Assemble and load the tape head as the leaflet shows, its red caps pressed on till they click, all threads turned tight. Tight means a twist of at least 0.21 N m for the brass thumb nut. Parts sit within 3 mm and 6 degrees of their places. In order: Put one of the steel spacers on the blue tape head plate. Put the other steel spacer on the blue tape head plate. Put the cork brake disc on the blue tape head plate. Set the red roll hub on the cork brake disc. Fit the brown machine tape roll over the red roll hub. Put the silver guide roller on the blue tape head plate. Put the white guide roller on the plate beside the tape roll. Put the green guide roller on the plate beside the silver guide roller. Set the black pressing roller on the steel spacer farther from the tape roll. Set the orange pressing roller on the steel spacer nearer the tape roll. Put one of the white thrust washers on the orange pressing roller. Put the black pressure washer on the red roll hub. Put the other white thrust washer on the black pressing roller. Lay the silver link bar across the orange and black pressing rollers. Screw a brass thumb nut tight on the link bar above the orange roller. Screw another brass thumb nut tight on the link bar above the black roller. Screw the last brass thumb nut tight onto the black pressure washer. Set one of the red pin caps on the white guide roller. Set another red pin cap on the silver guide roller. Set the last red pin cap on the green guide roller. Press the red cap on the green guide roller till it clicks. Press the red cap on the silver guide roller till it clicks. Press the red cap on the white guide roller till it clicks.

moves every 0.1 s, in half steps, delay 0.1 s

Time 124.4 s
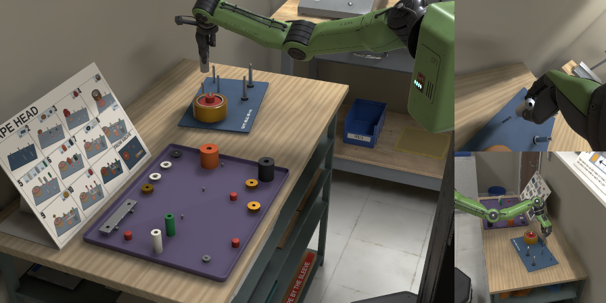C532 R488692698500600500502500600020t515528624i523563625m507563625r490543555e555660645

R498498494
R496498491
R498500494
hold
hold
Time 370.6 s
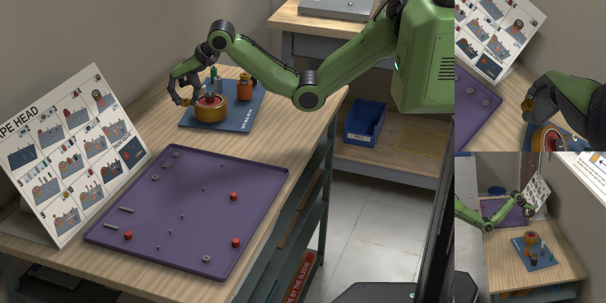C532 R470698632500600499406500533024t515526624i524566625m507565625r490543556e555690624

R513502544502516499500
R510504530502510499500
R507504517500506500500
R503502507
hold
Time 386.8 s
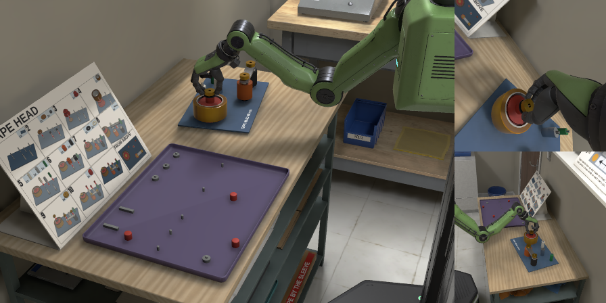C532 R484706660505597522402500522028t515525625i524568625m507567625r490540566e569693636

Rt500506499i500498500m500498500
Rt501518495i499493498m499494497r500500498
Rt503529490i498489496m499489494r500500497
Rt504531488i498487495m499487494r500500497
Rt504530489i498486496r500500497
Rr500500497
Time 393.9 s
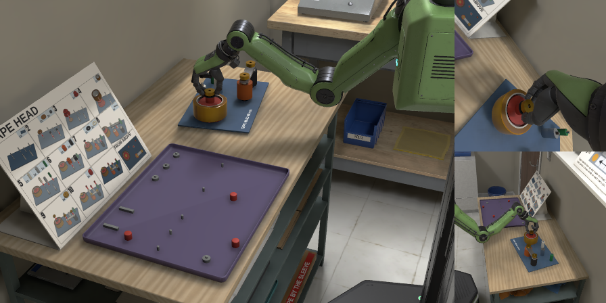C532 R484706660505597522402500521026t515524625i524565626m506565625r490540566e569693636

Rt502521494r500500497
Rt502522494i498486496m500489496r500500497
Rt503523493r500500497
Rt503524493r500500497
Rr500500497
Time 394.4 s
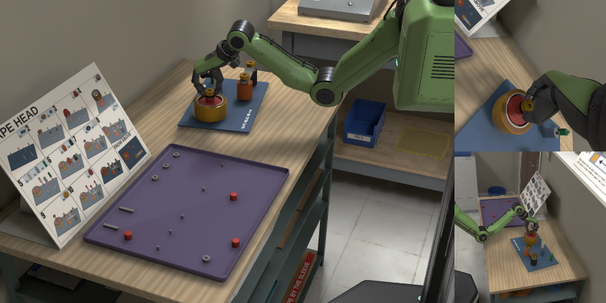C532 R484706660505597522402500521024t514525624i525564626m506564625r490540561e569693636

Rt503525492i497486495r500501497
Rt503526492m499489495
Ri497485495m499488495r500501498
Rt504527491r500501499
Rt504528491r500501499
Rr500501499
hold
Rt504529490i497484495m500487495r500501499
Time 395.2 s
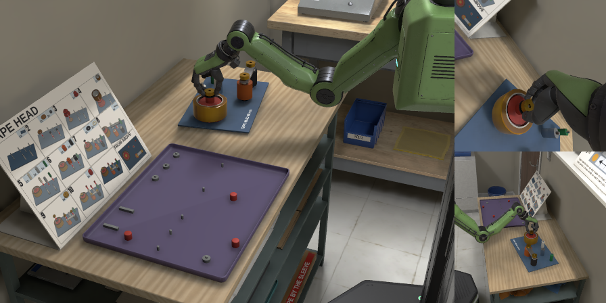C532 R484706660505597522402500521023t514525624i525564626m506564625r490542556e569693636

R501500502496508501500t504530489i497483494m500487494
R501500504488520503500
R501500504483528505500
R501500504481532506500
R502498506481532507500t508530489m499486494
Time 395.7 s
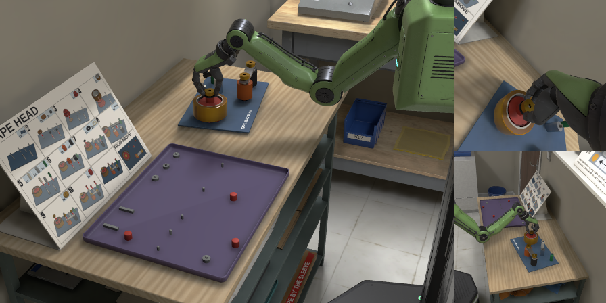C532 R484706660504599510408500538023t511526624i525563626m507565625r490543555e569693637

R502498506482532509500
R504500505486526508500
Rt512530489i496484494
hold
hold
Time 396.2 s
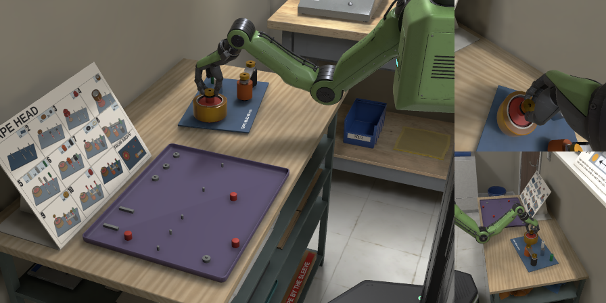C532 R484707660500600500415500553022t509527624i525563626m506564625r490543555e570693638

Rt514530489i495483493
hold
hold
Rt515530489i497482493
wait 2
R501498502494510502500
R501498502490520506500t516530488i497481493
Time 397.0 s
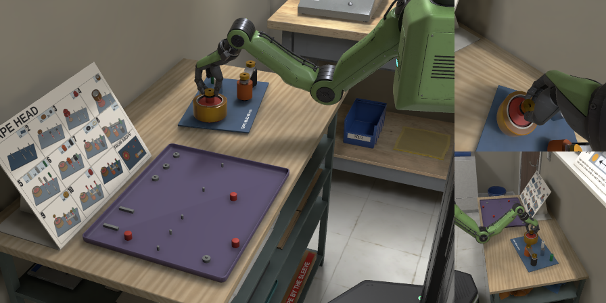C532 R484706660499600499416500555023t510526624i524564626m506564625r490543555e570693638

R503500503488522509500
R504500505490520508500t509530489i497483494
R503498503493514505500
hold
hold
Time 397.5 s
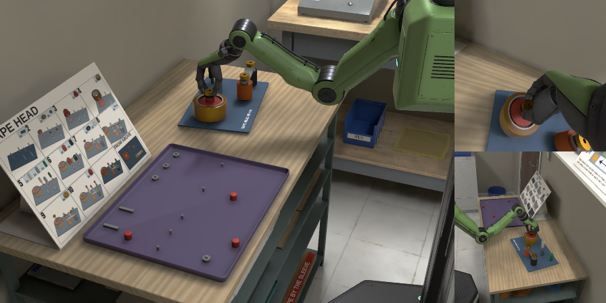C532 R484706660493599492424500566023t517526624i524563626m506565625r490543555e571694638

hold
Rt507530489i496482493
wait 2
Rt504516496i499491497m500493498
Rt501500500i501500500m500499500
Rt501499500i501501500m500501500
Rt501498500i500503500m500502500
Rt501497500i499503500m500503500
Rt500494500i500509500m500508500r500499503
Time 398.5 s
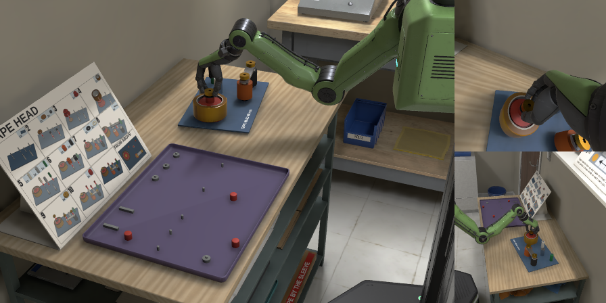C532 R485706660493599492425500566028t516523625i524566626m506567625r490543555e571693639

Rt499496500i500509499m500506500r500498506
Rt499498500i500505500r500497507
Rt499501500i500501500r500499506
Ri500499500r500500504
Rr500500503
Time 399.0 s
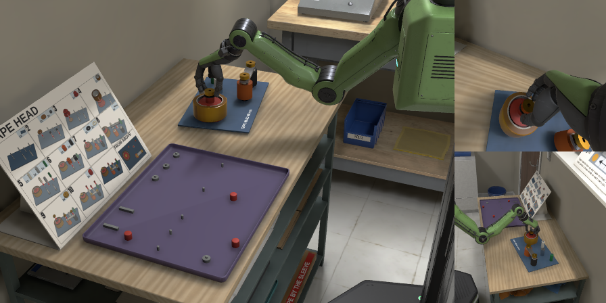C532 R485706660493599492425500566039t516520625i524574626m506573625r490540564e571693639

hold
hold
R500492500504494499500
R499482498507490495500
R497476499508486493500
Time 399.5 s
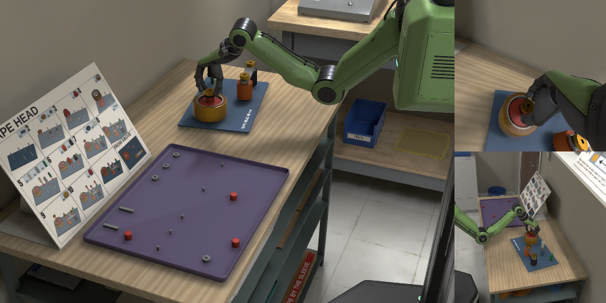C532 R485704660496600495422500562038t515520625i524573625m506573625r490540566e570693639

R497474497510484492500
R499480498509486494500
R499486498506490498500
R500494500
hold
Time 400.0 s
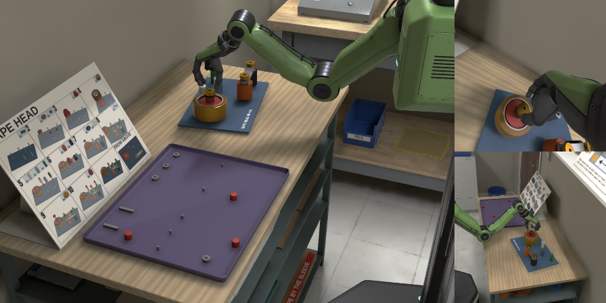C532 R485700660500600500416500555038t515520625i524573625m506574625r490540566e567691639

R500500500
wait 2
Rt499497500i499505501m500496498
Rt499487502i497515502m499483487
Rt500477501i495522501m499471467
Rt500475498i493525497m500477459
Rt500481496i494517496m501489466
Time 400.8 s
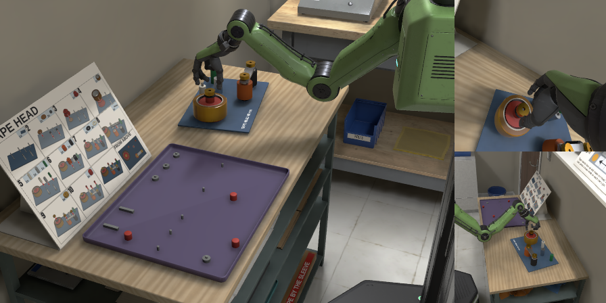C532 R484700660500600500416500555054t515502626i520593627m505548601r490540566e567691639

Rt500489497m501498485
Rm501499494
Rm500500497
hold
R501498497500498500500t500511502i500490502
R504494490t500518502i500483502
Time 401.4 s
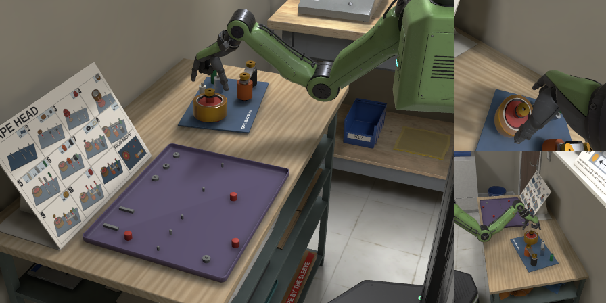C532 R485700660500600500416500555068t515490623i515603624m506543575r490540566e567691639

R508492482500494500500i500485501
R512494470500490500500t500511500i500489500
R516494455500486500500t500511500i500489500
R524494437499482498500t500513500i500489500
R527494422499476498500t500511500i500489500
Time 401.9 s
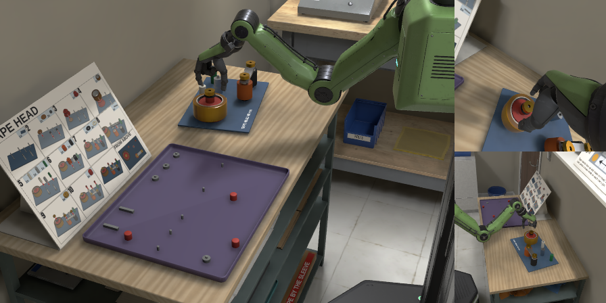C532 R488698652500600500412500547037t515511625i515582626m506543575r490540566e569694634

R532496412500472500500t500509500i500488500
R533498409500468500500t500509500i500494500
R534500411500468500500t500502500i500494500
R531502415499468498500t501504500
R526504425499470498500t500503499i500495499
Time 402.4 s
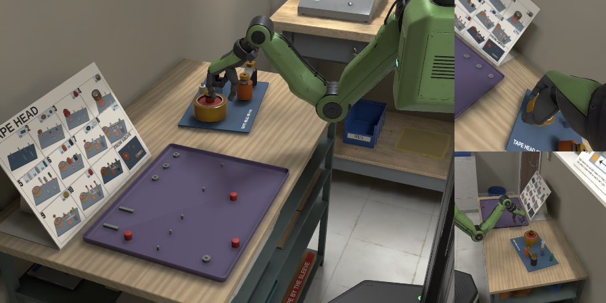C532 R497698627500600500402500519018t515523625i515569626m506543574r490540566e573700618

R521504438500474500500t501509498i501491498m500500498r500500498
R516504453500480500500t500501500i499500500m500501500r500500501
R510504466499486498500r500500501
R506504478499492498500
R504504488500496500500
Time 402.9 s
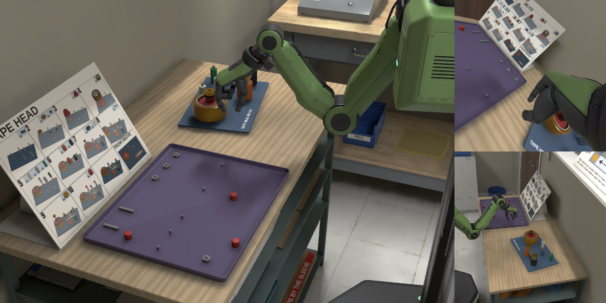C532 R501699616500600500400500502014t515526624i515567626m506544574r490540566e575702609

R502502495
R501500497
R499500498500500500500
hold
hold
hold
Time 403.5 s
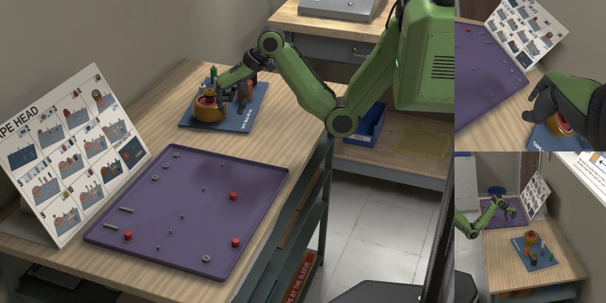C532 R501699615500600500400500501015t515526625i515567626m506544574r490540566e575702608

B500500503
B500500512
B500500524
B500500536
R499500498500500500500 B500500546
B500500555
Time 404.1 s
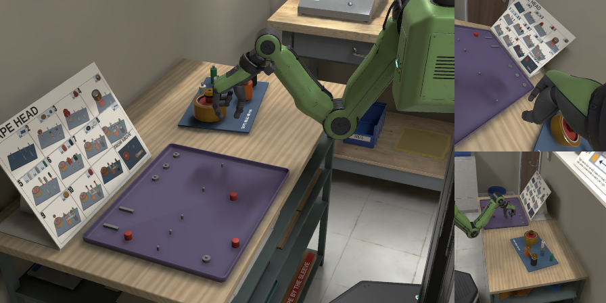C532 R498699605500600500400500493015t515526625i515567626m506544574r490540566e571702603

R499500498 B500500563
B500500569
B500500574
B500500577
B500500578
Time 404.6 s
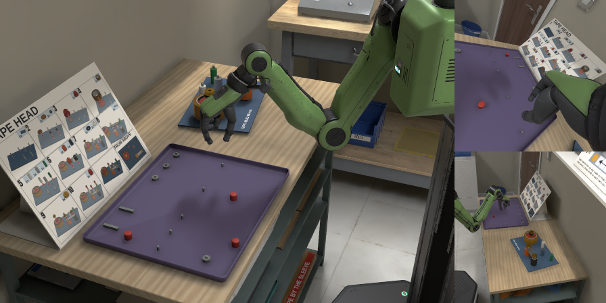C532 R492699570500600500405500468015t515526625i515567626m506544574r490540566e563702586

R502498499 B500500578
B500500577
B500500572
B500500566
B500500558
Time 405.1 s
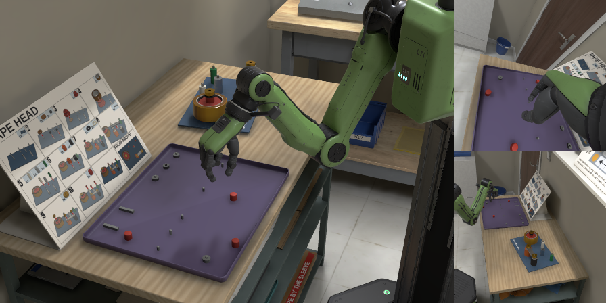C532 R496699531500600500418500443015t515526625i515567626m506544574r490540566e560702567

R500500500 B500500550
B500500540
B500500530
R501500502 B500500518
hold
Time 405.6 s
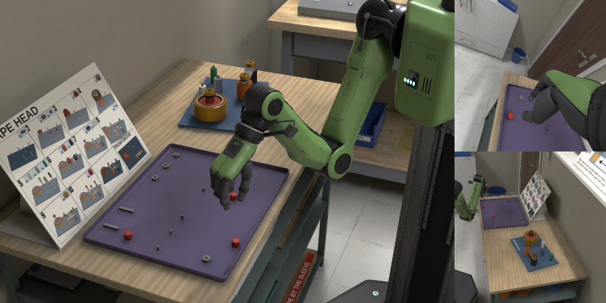C532 R503699511500600500428500431015t515526625i515567626m506544574r490540566e560702558

hold
R500502500t500501500i500499500 B500500500
R500510500
R499522498
R499538498t500501500
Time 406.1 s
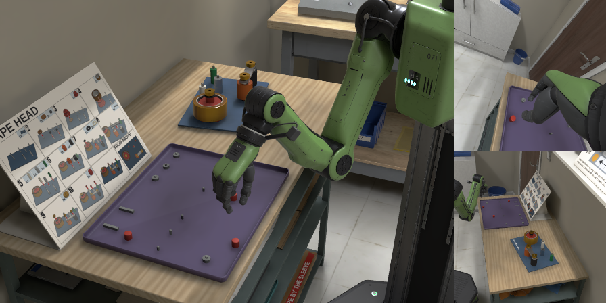C532 R503701510500600500428500430014t515527625i515567626m506544574r490540566e561703559

R499554498
R500572500500502500500
R500580500
R502572499
R502558499
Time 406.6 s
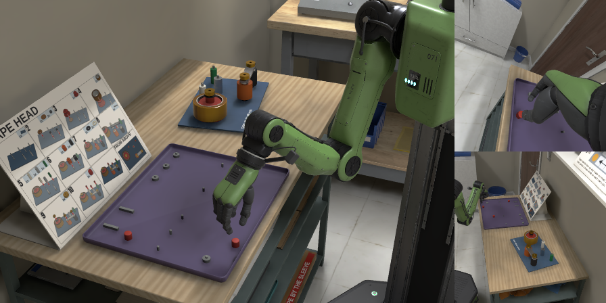C532 R503719510500600500428500431013t515527625i515567626m506544574r490540566e570708565

R500540500
R500526500500502500500
R500514500
R500506500
hold
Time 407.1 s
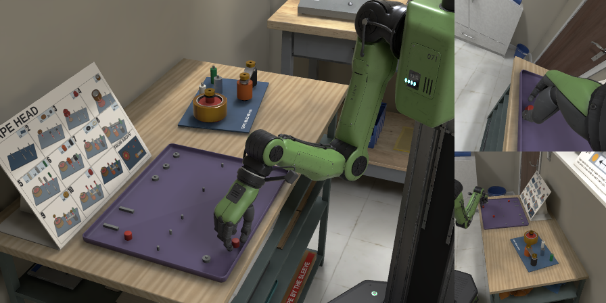C532 R503726510500600500427500431013t515527625i515567626m506544574r490540566e572709567

R500500500
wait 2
Rt500505500i501494500
hold
Rt500505500i501493500
Rt499505500i500494500
Rt499505500i500494500
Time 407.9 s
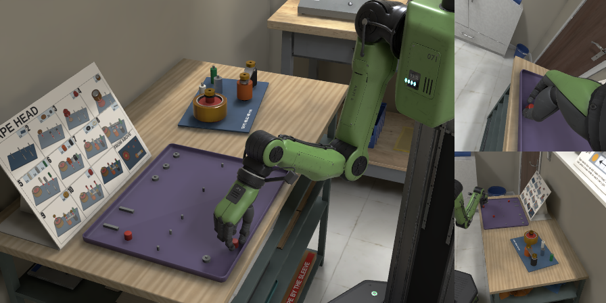C532 R503726510500600500427500431004t515533625i516560626m506544574r490540566e572709567

Rt500505500i501493500
Rt500505500i501493500
Rt500505500
Rt500505500
Rt501504499i501495499
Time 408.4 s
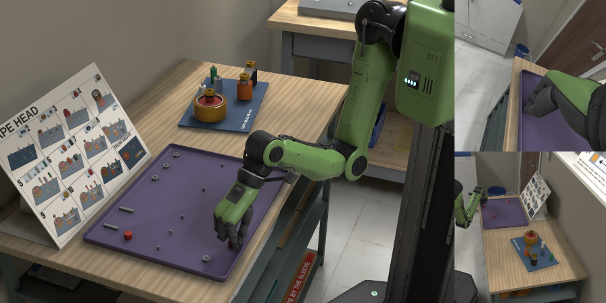C532 R503726510500600500427500431000t515540625i517552626m506544574r490540566e572709567

Rt501508497i501490497m500499497r500500498
Rt501512495i502486495m500500497r500500497
Rm500500497r500500497
Rt502511496i502490496m500500497r500500497
Rt502511496m500500497r500500497
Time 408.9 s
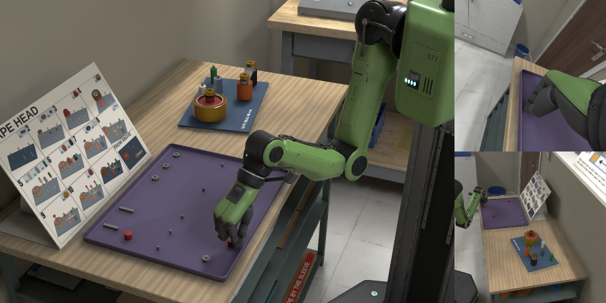C532 R503726510500600500427500431000t514540624i517550625m506544570r490540563e572709567

Rt501508498i501493498m500500497r500500497
Rt500504499i500497499m500500497r500500497
Rr500501498
Rt501504498r500501500
Rm500500501
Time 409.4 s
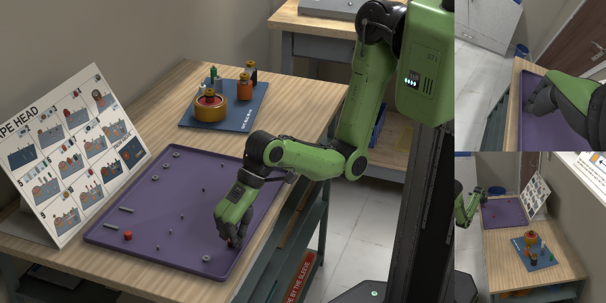C532 R503726510500600500427500431000t515540624i517551626m506544567r490541559e572709567

hold
Rr500500501
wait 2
Rt501503499i501497499
R500502500t500498499i500503500m500500502r500500502
Rt500490500i499513501m500500505r500499504
R500498500t500485500i498518501m500500506r500499505
R500490500i498514500m500500502
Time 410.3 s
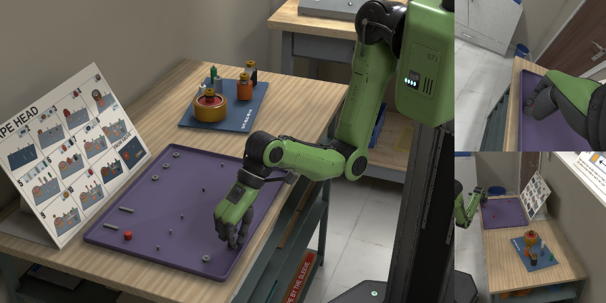C532 R503726510500600500427500431007t515531624i516562626m506544572r490540564e572709567

R500480500t500494500m500500502
R500470500
R500462500500498500500
R500464500i500501500
R500470500
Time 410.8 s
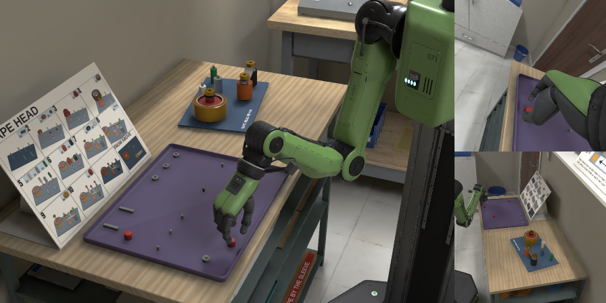C532 R503718510500600500428500431016t515525624i515569626m506544574r490540566e569708565

R502480499
R500486500
R500492500
hold
hold
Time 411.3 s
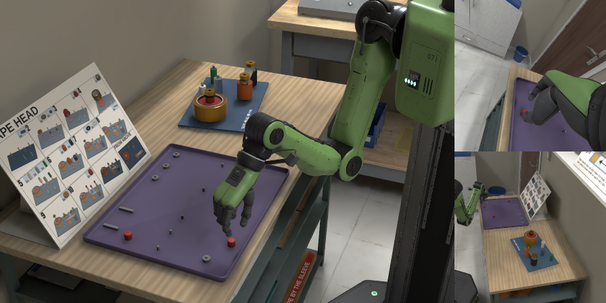C532 R503715510500600500428500431016t515525624i515569626m506544574r490540566e568707564

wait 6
R493498505500504500500
R487498510500506500500
R487500511500506500500
R490500508500506500500
R493500505
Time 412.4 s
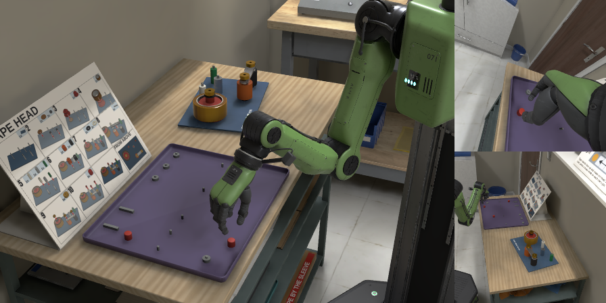C532 R501715512500600500425500434016t515525624i515569626m506544574r490540566e566707565

hold
R499500503
hold
hold
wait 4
R499510498
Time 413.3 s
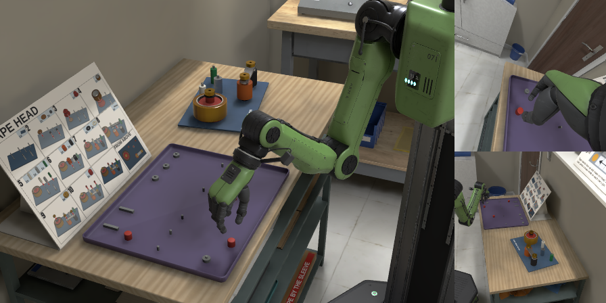C532 R500715513500600500424500435016t515525624i515569626m506544574r490540566e566707566

R499524498
R499538498
R500544500498502501500
R500538500
R500526500
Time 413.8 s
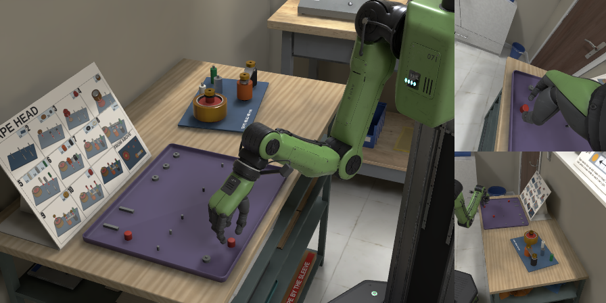C532 R500724512500600500424500435016t515525624i515569626m506544574r490540566e569709568

R500516500
R500508500
hold
hold
R500500500t500503501i500496500
Ri500495500
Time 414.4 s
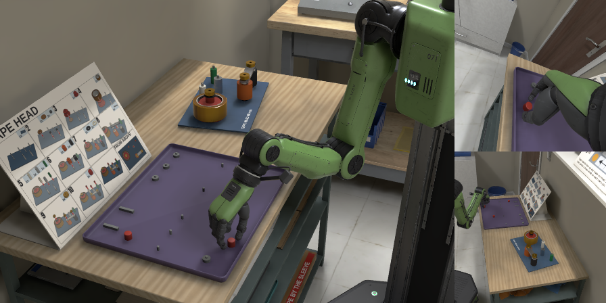C532 R500726512500600500424499435016t515526624i515568626m506544574r490540566e570709569

Rt500504500i500495500
Rt500506500i500495500
Ri500495500
Rt500505500i500495500
Rt500501499i500498499
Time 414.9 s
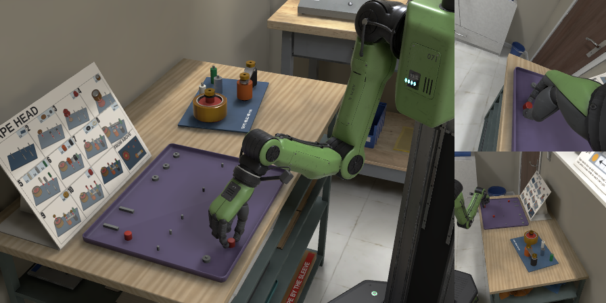C532 R500726512500600500424499435006t515532625i515562626m506544574r490540566e570709569

Rt501505498i501494498m500500499
Rt501510497i502490497m500500497r500500497
Rt501513496i502489496
Ri502489496m500500497r500500497
Rt501512497m500500497r500500497
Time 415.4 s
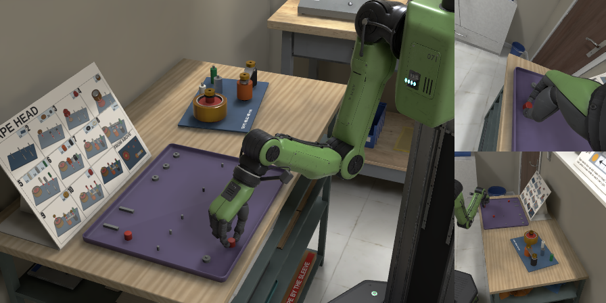C532 R500726512500600500424499435004t515533624i516560625m506544571r490540563e570709569

Rm500500497
Rm500500497r500500497
hold
R500498500m500500497r500501497
R500490500
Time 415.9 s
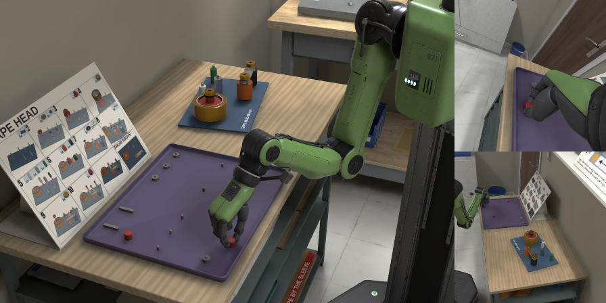C532 R500726512500600500424499435005t515533624i516560625m506544567r490541559e570709569

R500476500t502511497m500500497r500501498
R500460500
R497446503m500501498r500501499
R488430518500508500500
R478422537502518499500
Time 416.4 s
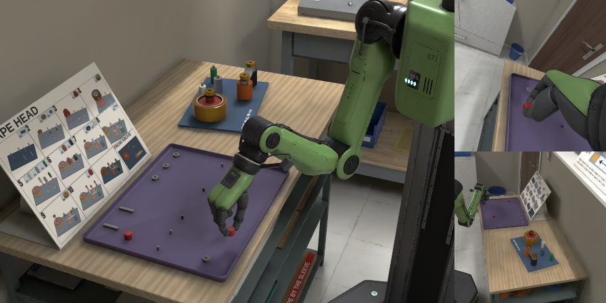C532 R499714514499600499422499437005t515532624i516560625m506545563r490542556e565707567

R469430553502526499500
R463444564500532500500
R460458568500536500500
R460470568500538500500
R461478565500538500500
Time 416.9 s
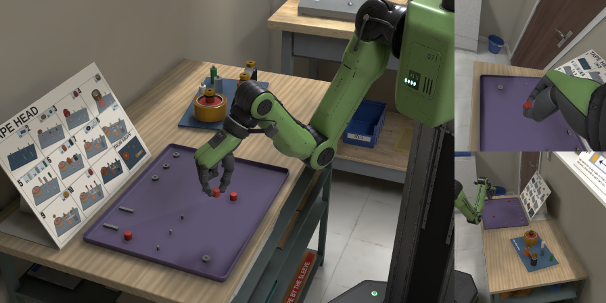C532 R490700530500600499407499463005t515532624i516560625m506545563r490542556e550703576

R462484567502536499500
R462488567502536499500
R461492565500536500500
R463496564500536500500
R463498564500536500500
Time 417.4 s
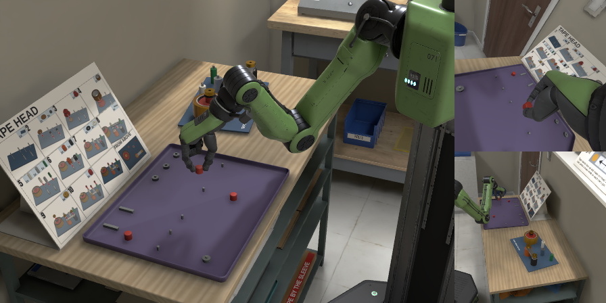C532 R480697547500600500400500496005t515532624i516560625m506545563r490542556e541699588

R463500564500536500500
R463500564500536500500
R463500564500536500500
R463500564500536500500
R465502563500536500500
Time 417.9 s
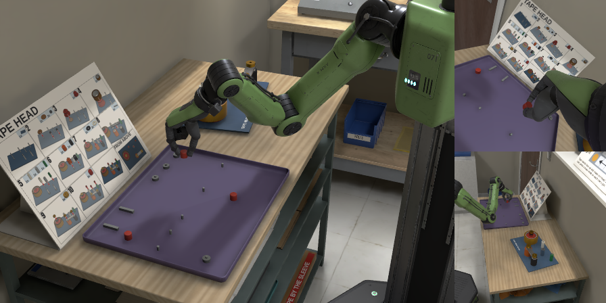C532 R469697566500600500406500533005t515532624i516560625m506545563r490542556e535693599

R466502565502536499500
R466502565502536499500
R466502561500534500500
R472502550501528502500
R480502536501520502500
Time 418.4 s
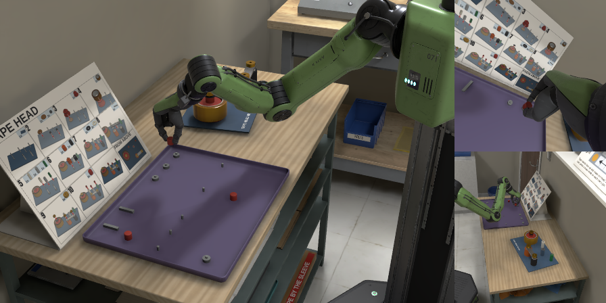C532 R461698580500600500419500558005t515532624i516560625m506545563r490542556e531687607

R488502524501512502500
R493502514500508500500
R498502507
hold
hold
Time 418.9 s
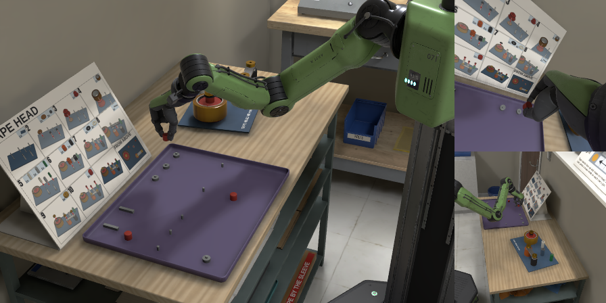C532 R459699583500600500423500564005t515532624i516560625m506545563r490542556e530686608

R500500500t502512496i501489497m500500499r499501499
B500500499
B500500491
B500500477
R501500502 B500500460
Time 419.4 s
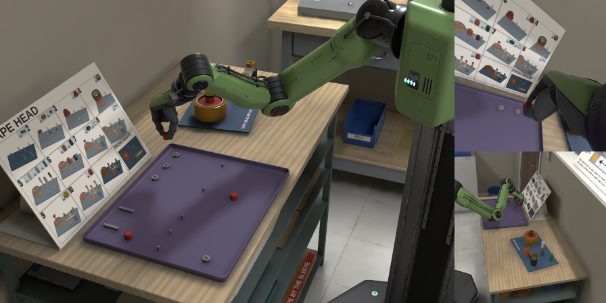C532 R460699588500600500425500566005t516533624i515561626m506545562r489543555e531686611

R501500504 B500500447
R501500504 B500500437
R501498502500500500500 B500500432
B500500430
B500500434
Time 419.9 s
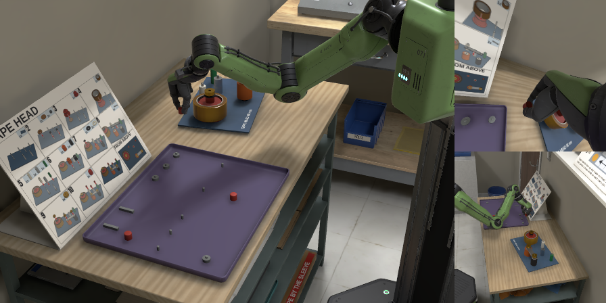C532 R471699631500600500444500583005t516533624i515561626m506545562r489543555e544686632

B500500441
Rt500510497 B500500452
B500500466
R499500498 B500500483
hold
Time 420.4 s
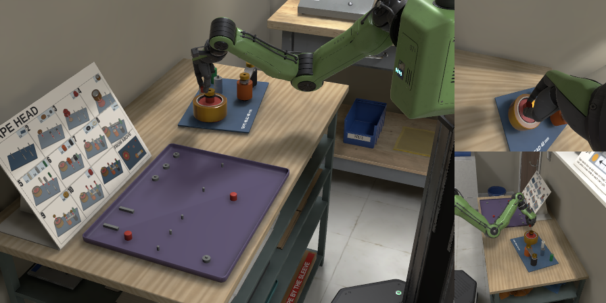C532 R482699652500600500456500590005t515533624i515561626m506545562r489543555e556686645

R499500496
hold
hold
hold
R500500511500506500500
